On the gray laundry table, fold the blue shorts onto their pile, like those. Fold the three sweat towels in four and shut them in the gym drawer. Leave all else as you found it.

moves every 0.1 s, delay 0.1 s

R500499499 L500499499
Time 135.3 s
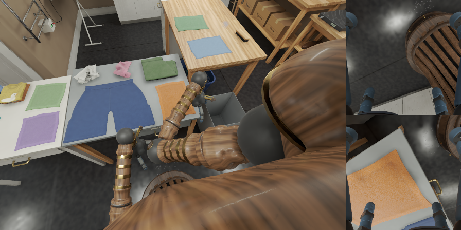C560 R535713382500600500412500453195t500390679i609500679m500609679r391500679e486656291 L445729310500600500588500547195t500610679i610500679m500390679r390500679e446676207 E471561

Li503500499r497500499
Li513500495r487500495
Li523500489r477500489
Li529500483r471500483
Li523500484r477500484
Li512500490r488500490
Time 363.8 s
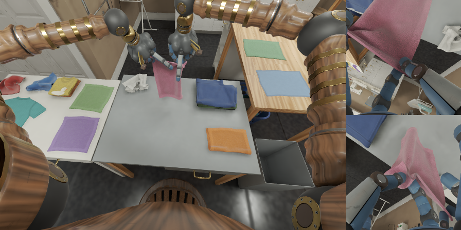C558 R512624412501598518402497518000t500495678i616500677m506515678r385500677e600554343 L474625415531585544451553431000t500503681i615500677m496485681r385500677e363563330 E505558

R505503520502504500500 L502503520501498500500e510503510
R505503523502505500500 L502503523e511506511
R505504525503506501500 L503503525501498499500e513507512
R505503527504507501500 L503503527502498499500e514505513
R505503528504507501500 L503503529502498499500
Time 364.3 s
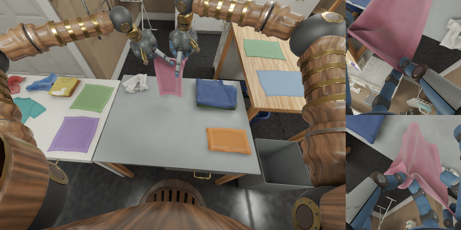C558 R513626424501598522404495527000t500495678i616500677m506515678r385500677e595556345 L475626428531584545453555430000t500503681i615500677m496485681r385500677e369564335 E505558

R505503529504506501500e484505505 L503503529502498499500
R506503529504506501500e482504506 L503503529502497499500
R505503528504507500500e481506505 L503503528
R505504526504506500500e481508505 L504503526502498499500
R504503523504505501500e482507505 L503503523502498499500
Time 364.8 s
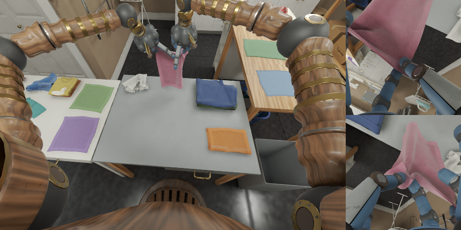C558 R515629439502596527408492537000t500495678i616500677m506514678r385500677e589558346 L476629442530583548456556430000t500503681i615500677m496485681r385500677e376567340 E505558

R504502520503505501500e481506505 L502503519
R504501516503504500500 L502502516501498499500
R503505506 L502505507
R502509497501501500500 L501509497501499500500
R501511491 L500510491
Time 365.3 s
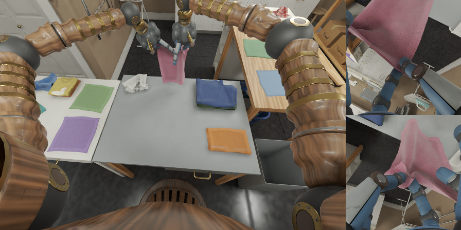C558 R516631449503595530411489543000t500495678i616500677m507514678r385500677e583560348 L478631452530582549458558430000t500503681i615500677m496485681r385500677e382569344 E505558

R501511488 L499511488
R501510484 L499510484
R500508482 L499508481
R500507479e508502498 L499506479e492505494
R501506477 L499505478e493502495
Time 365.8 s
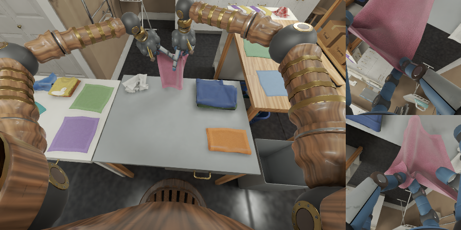C558 R515637443503595531411489544000t500495678i616500677m507514678r385500677e588563347 L477637446530581550458558430000t500503681i615500677m496485681r385500677e378573341 E505558

R500505476 L499505477e492502494
R500506476 L498506476
R500507476 L499507476
R500507476 L499507476
R500508476 L499508476
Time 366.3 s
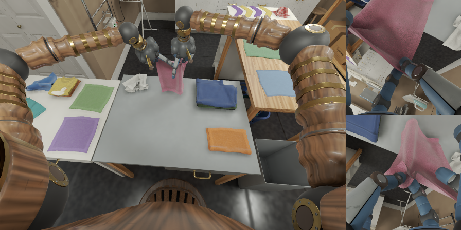C558 R514641429503595531411489544000t500495678i616500677m507514678r385500677e596564345 L476641433530581551458559430000t500503681i615500677m496485681r385500677e370575335 E505558

R500509477e506504498 L498509477e493507493
R500511478e504504498 L499511478e494506494
R500512480e504506499 L499512480e496508495
R500512482 L499512482e495510494
R500512484 L499512484e496508495
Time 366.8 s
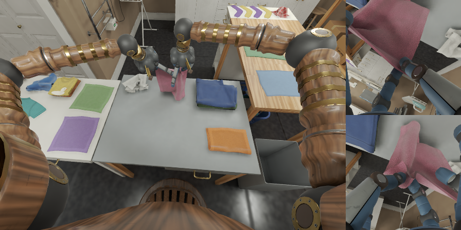C558 R513646419503595531411489544000t500495678i616500677m507514678r385500677e600565343 L475646423530581550458559430000t500503681i615500677m496485681r385500677e366578332 E505558

R501512485 L499512485
R501511487 L500511487
R501510489 L500510488
R501509491 L500508490
R501505494 L500504494
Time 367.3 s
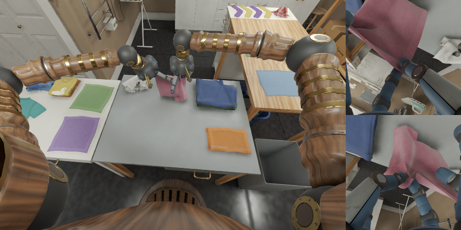C558 R513653412503595531411489544000t500495678i616500677m507514678r385500677e602569343 L474653416530581550458559430000t500503681i615500677m496485681r385500677e364583328 E505558

hold
hold
hold
hold
hold
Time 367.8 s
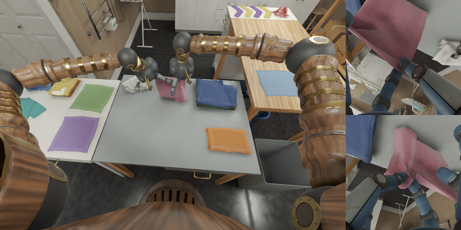C558 R513654411503595530411489544000t500495678i616500677m507514678r385500677e602569342 L474654415530581550458558430000t500503681i615500677m496485681r385500677e363584328 E505558

hold
hold
hold
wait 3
R501502492 L500503493
R500506486499499500500 L499507487
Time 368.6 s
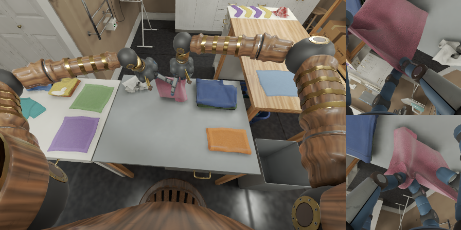C558 R513655410503595530411489544000t500495678i616500677m507514678r385500677e603570342 L474655414530581550458558430000t500503681i615500677m496485681r385500677e363585327 E505558

R499509483498499500500 L499509483501500500500
R499510482497499500500e499506500 L499509482
R499511481497499500500e499506500 L500511480
R499512480497499500500e501507499 L499512479
R499514478497499500500e501508499 L499514478501500499500
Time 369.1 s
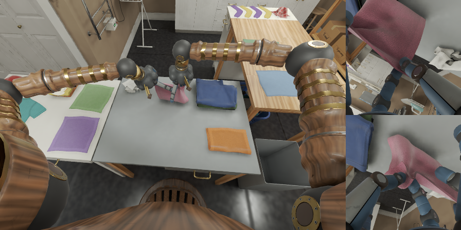C558 R511660402502596526410490542000t500495678i616500677m506514678r385500677e604572342 L473661405530581551458559431000t500503681i615500677m496485681r385500677e360590323 E505558

R499515477497499500500 L499514477
R499516476496499500500 L499516475e495514488
R499516476496499500500 L499517475e495513488
R499518475496498500500 L499519475e496516487
R499520474496498500500 L499520474501500500500e495518484
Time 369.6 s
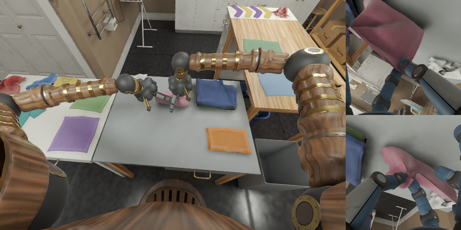C558 R510671388502598520409493541000t500495678i616500677m506514678r385500677e605578341 L472671391531580552459560431000t500503681i615500677m496485681r385500677e356600313 E505558

R499520475496499500500 L499520474e495519482
R499521475496499500500 L498521475e495520481
R499522475496498500500 L498522474500500500500e496519481
R499522475496498500500 L498522475e497519481
R499522475496498500500 L498522475501500499500e497517480
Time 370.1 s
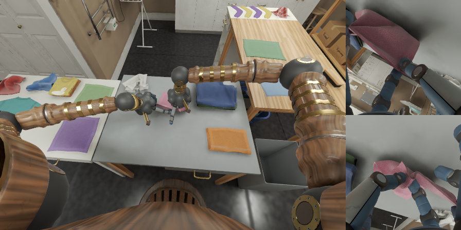C558 R509682376501599513408496539000t500495678i616500677m506514678r385500677e606584340 L471682379531579553459561432000t500503681i615500677m496485681r385500677e354609304 E505558

R499523475496499500500 L499522475e497517479
R499522476496499500500 L499521475e498516480
R499521476496498501500 L498521476
R499520477496498501500 L498521476501500500500
R500520477496499500500 L499520476
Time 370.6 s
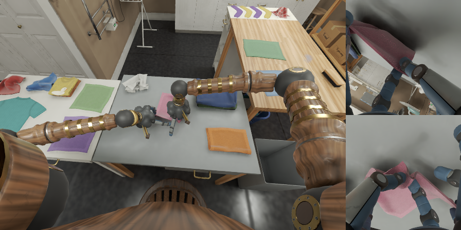C558 R508695362500600505407498536000t500495678i616500677m506515678r385500677e605594337 L470695365532578554460563433000t500503681i615500677m496485681r385500677e352620289 E505558

R500518477496499500500 L499518477
R499517478497498500500e497510498 L499517478500500500500
R499516479498499500500 L498516479
R499515481 L498515480500500500500
R500514482 L499514482
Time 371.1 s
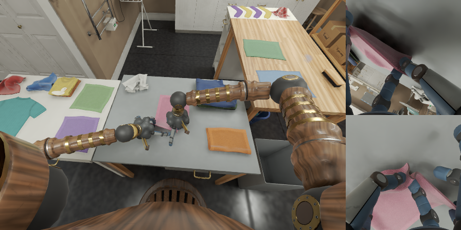C558 R507704351500600500406500535000t500495678i616500677m506515678r385500677e605600336 L469704355533577554460563434000t500503680i615500677m496485681r385500677e352625280 E505558

R500512483 L499513483
R500511484 L499511484501500500500
R500510486 L499509487
R501505492 L500505492
R501501497
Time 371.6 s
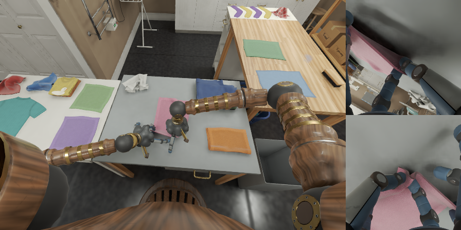C558 R506711343500600500406500535000t500495678i616500677m506515678r385500677e604606334 L468711347533577555460564435000t500503680i615500677m496485681r385500677e352629271 E505558

L500500499
R501500499
hold
Rt500529478m494458466r499500500 L500498499500500499500t500466475i501500500m504548459r499500500
Rt500513488i509500496m494474480r490500496 Lt500486489i510500496m504532474r491500496
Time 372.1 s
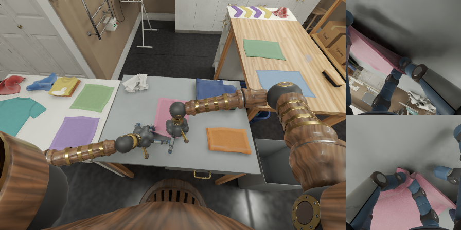C558 R506711343500600500406500535000t500495678i616500677m506515678r385500677e604606334 L468711347533577555460564435000t500503680i615500677m496485681r385500677e352629271 E505558

Rt500481501i520500489m494504495r480500489 Lt500509496i520500489m504499492r478500488
Rt500470502i523500486m494524501r478500487 Lt500534499i522500486m504477498r478500487
Rt500466503i520500486m493528503r482500487 Lt500537500i519500486m504473500r484500489
Rt500479500r487500490 L501500499t500527500i513500489r488500490
Rt500493499i507500494m499509501r495500495 Lt500509499m500490501
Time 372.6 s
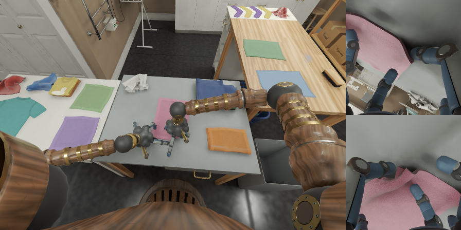C558 R506711343500600500406500535053t500463679i641500662m500536678r360500663e604606334 L468710347534576555461564435049t500534678i641500662m500465678r361500663e351629271 E505558

Lt500506501r495500496
Rm501499500r495500496 Lt500506502m500501500
R502499499r495500496 L500500499t500507503i501500500
R503499499 L500499499t500508503
R503499499 L499499499t500508503
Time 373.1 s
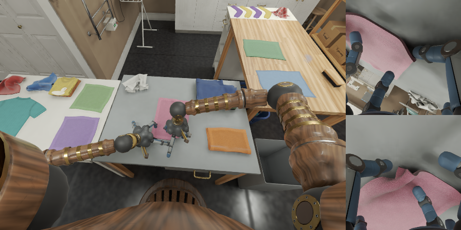C558 R507711343500600500406500535060t500460678i646500658m500540679r355500659e605606334 L468710347534576555461564435057t500537677i647500657m500460679r354500657e351628271 E505558

R503500499 Lt500508503
R503500499 L499500499t500508503
R503499499 L499499498t500508503
R504495499 L497498495
R506492498e504492501 L495497493t500507503
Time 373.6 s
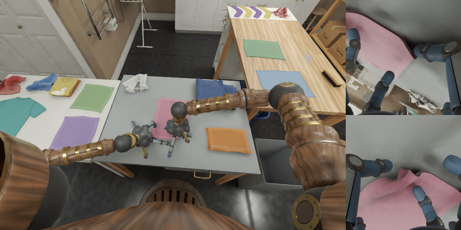C558 R508711343500600500406500535060t500460678i646500658m500540679r354500658e605606334 L467709347534576555461564435060t500540679i646500657m500460679r354500658e351628271 E505558

R507491498 L493495492
R507491498 L492493492
R508490498 L492491494t500502500
R509488499 L492490496t500496498
R510488500 L493488498497498501500t500494498
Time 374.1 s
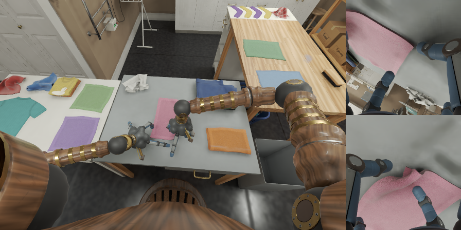C558 R512706343500600500406500535060t500460678i646500658m500540679r354500658e609602333 L463706344534576555461564434065t500546681i646500657m500460679r354500658e347624267 E505558

R510488501 L493486502495495502500
R510488502500502500500 L494485507494494502500
R511488504500505500500 L495486509493494502500
R511488507500509500500 L497486512492493502500e502492529
R511489509500512500500 L498487514492493502500
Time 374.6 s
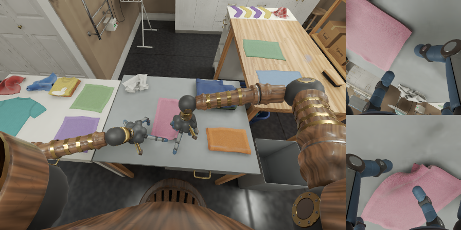C558 R517699345500600500409500542060t500460678i646500658m500540679r354500658e616598331 L458698348526584548467554423060t500540679i646500657m500461679r354500658e346618276 E505558

R511490510500514500500e508495497 L499488515492493502500
R510490511500515500500e507497497 L499489516492493502500
R509491513500515500500e506500496 L500491518492493502500
R508494514500515500500 L501495520492492502500
R505497516500515500500 L503497520492492502500
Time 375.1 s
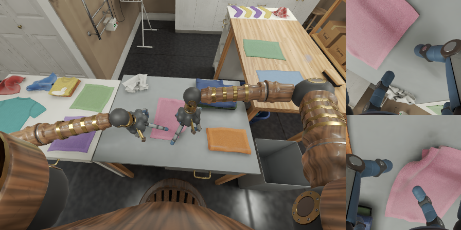C558 R522694351500600500422500563060t500460678i646500658m500540679r354500658e620597329 L457694356518591538475542413060t500540679i646500657m500461679r354500658e349616288 E505558

R503499517500515500500 L504498520492493502500
R502499518500515500500 L505499520493493502500
R502499517500514500500 L506499519493493502500
R502499517501514500500e496502502 L507499518492493502500
R502499517501514500500 L507499518492493502500
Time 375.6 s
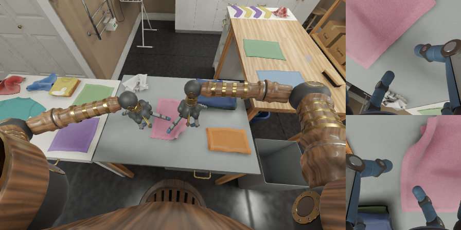C558 R523694362500600500446500584060t500460678i646500658m500540679r354500658e619599328 L459694368509597524488525404060t500540679i646500657m500461679r354500658e359618306 E505558

R502500516500513500500 L508499518493493502500
R502500515500513500500 L508499516494494502500e519498526
R502499514501512500500 L508498515494494502500
R502499513501512500500 L507498515494494501500
R502499513501511500500 L507499513494495501500
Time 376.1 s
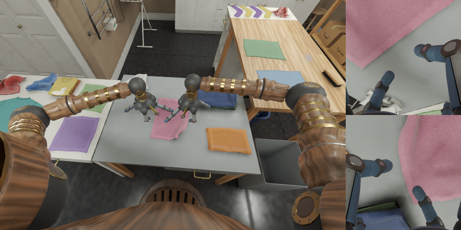C558 R524694371500600500468500595060t500460678i646500658m500540679r354500658e617601329 L463693377504599511500511401060t500540679i646500657m500461679r354500658e369617318 E505558

R501499512500510500500 L507499512494495501500
R502499511500510500500 L507499511495495502500
R502499510501509500500e495500503 L507499511496496501500
R501499510501508500500e495499503 L506499509496496501500
R501499508500507500500e495501502 L505499507497496501500
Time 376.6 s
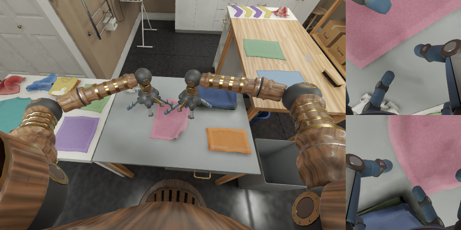C558 R525694377500600500485500599060t500460678i646500658m500540679r354500658e615602329 L466694382502600502508502400060t500540679i646500657m500461679r354500658e376617325 E505558

R501500503500504500500 L503500504
hold
R500499499 L501498498500500500500
hold
L500499499
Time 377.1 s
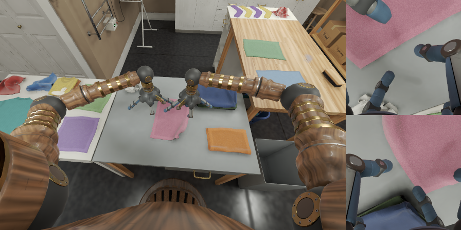C558 R525694379500600500490500599060t500460678i646500658m500540679r354500658e614603329 L467694384501600500511500401060t500540679i646500657m500461679r354500658e379617327 E505558

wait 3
L500499499
hold
hold
R499505497 L503505499500501500500
R498511495500501500500 L507511499
R497516494500502500500 L510515498500502500500
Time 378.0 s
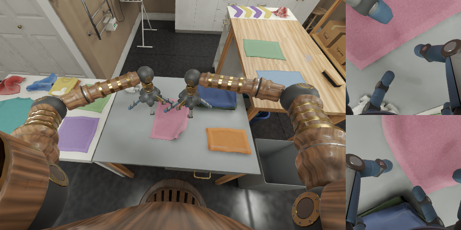C558 R524696378500600500490500599060t500460678i646500658m500540679r354500658e614603329 L468696384501600500510500400060t500540679i646500657m500461679r354500658e380617327 E505558

R497518494501502500500 L510517498e511505505
R498520494501502500500 L509520498501502500500
R499521495500503500500e495511498 L508521498501503500500
R499521496e495510498 L507521498500503500500
R500519498500502501500e495510497 L504520498500502501500
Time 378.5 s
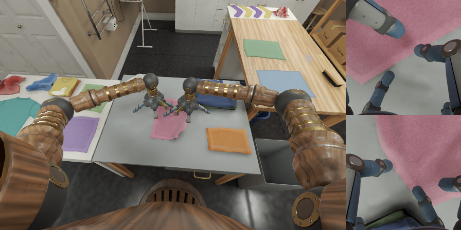C558 R523706376501600500494500600060t500460678i646500658m500540679r354500658e612609328 L473706383501600500505500400060t500540679i646500657m500461679r354500658e384621328 E505558

R501517499 L501517499
R500514498501502500500 L501514499501501500500
R500508498 L501508498
hold
Rm500499500
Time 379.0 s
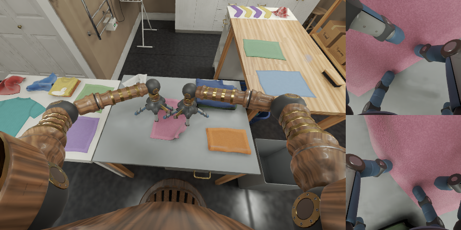C558 R523714376500600500497500600060t500460678i646500658m500540679r354500658e610614326 L473714383500600500503500400060t500540679i646500657m500461679r354500658e387625327 E505558

Rt500503499i499500501m500494498r501500501
Rt500507498i494500505m500488496r505500505
R500500499t500508497i490500508m500488495r508500507 L500500500
R500501499t500497501i502500498m500506502r498500498
R500502499 L500500499
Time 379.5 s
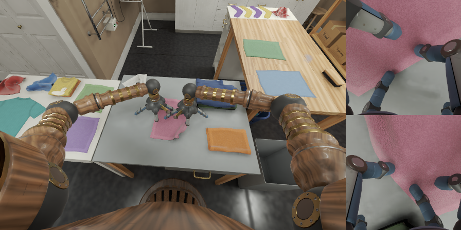C558 R523714376500600500497500600045t500466676i639500663m500530675r359500662e610614326 L473714384500600500503500400060t500540679i646500657m500461678r354500658e387625327 E505558

R500499499 L500499499
Rt500498501
Rt500498501
Rt500499501m499503501
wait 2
R501500499 L500500499
R501502499m500502501
R500503499 L501500499
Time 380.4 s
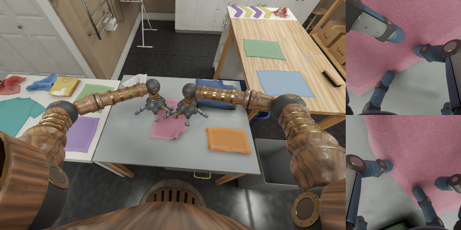C558 R523715376500600500497500600059t500461679i646500658m500540679r356500660e610614326 L473714384500600500503500400060t500540679i646500657m500461678r354500658e387625327 E505558

R500503499 L501500499
L500501499
Lm500499501
Rt500498500m500503501 Lt500499500
hold
Rt500498501
Rt500502501m500499501 Lt500496500m500503500
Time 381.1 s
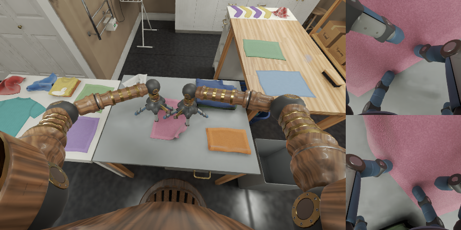C558 R523715376500600500497500600059t500460678i646500658m500539678r356500660e610615326 L473715384500600500503500400059t500539679i646500657m500460679r354500658e387625328 E505558

Rt500504501m500497501 Lt500494500m500505500
Rt500505500m500496500 Lm500505500
Rt500506500m500495500 L500501499t500494500m500505500
Rt500505500m500495500 Lt500494500m500505500
Rt500505500 Lt500494500m500505500
